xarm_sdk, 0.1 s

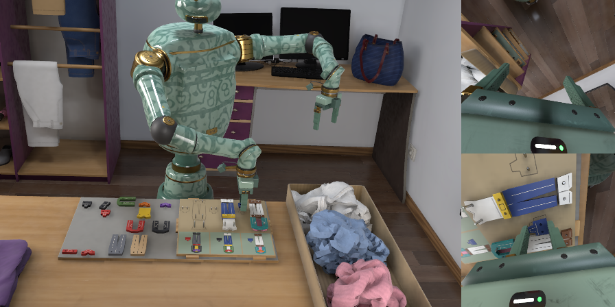R 471 -143 51, 0 -1 -100, -74 67 0, 37. L 456 327 239, 0 0 -100, 0 100 0, 110. Base. Camera 1563 -1374 1042, -62 65 -43, 71 71 6
right.set_servo_cartesian([470.5, -143.1, 50.7, -179.8, -0.3, -131.9])
right.set_gripper_position(288)
left.set_servo_cartesian([456.4, 326.6, 238.9, -180.0, 0.0, -179.9])
left.set_gripper_position(850)
base.move(0.0, 0.0, 0.0)

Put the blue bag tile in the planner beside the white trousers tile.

right.set_servo_cartesian([470.7, -142.7, 47.1, -179.8, -0.4, -132.4])
right.set_gripper_position(250)
left.set_servo_cartesian([456.3, 326.5, 238.9, -180.0, 0.0, -179.9])
base.move(-0.1, -0.1, 0.0)
